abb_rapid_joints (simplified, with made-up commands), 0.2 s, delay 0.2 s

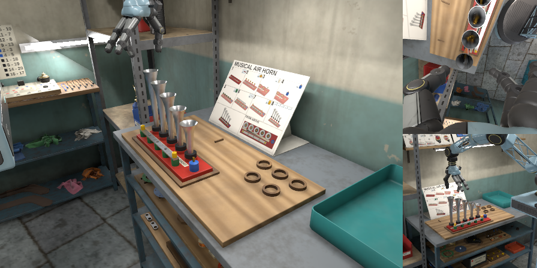R joints -77 48 -62 95 46 66 169, 615 414 371, 0 0 -100, -97 -24 0, 90, tips 0 -58 176, 30 124 157, 0 55 178, -30 124 157. Torso joints 709. Base. Camera 211 -593 523, 48 77 -42, 84 -54 -4
MoveAbsJ [-76.8,47.7,-61.9,95.4,45.7,65.9,168.7], v10, fine, tool0;
g_MoveTo 89.6;
Set_thumb [0.0,-57.9,176.0];
Set_index [30.3,124.2,156.8];
Set_middle [0.0,55.0,178.2];
Set_ring [-30.3,124.2,157.2];
Set_torso [708.7];
Set_base [0.0,0.0,0.0];

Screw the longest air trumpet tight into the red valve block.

MoveAbsJ [-81.1,43.0,-64.9,101.2,42.9,65.1,168.4], v150, fine, tool0;
g_MoveTo 89.7;
Set_thumb [0.0,-57.2,176.1];
Set_index [30.3,123.7,157.5];
Set_middle [0.0,55.4,178.2];
Set_ring [-30.3,124.2,157.1];
